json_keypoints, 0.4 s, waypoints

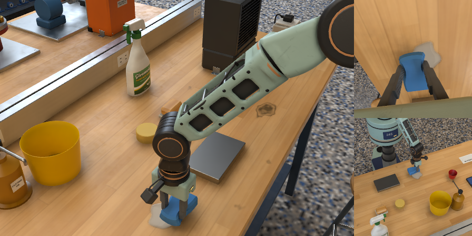R 647 37 35, -1 0 -100, 100 0 -1, 37. Camera 344 539 740, 41 -69 -59, -85 -52 1
{"arm": {"points": [647.7, 37.3, 155.1, 618.2, 37.2, 35.3, 675.3, 37.3, 34.9]}}

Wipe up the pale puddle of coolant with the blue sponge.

{"arm": {"points": [656.1, 38.9, 152.9, 628.0, 38.9, 33.0, 683.4, 38.9, 32.8]}}
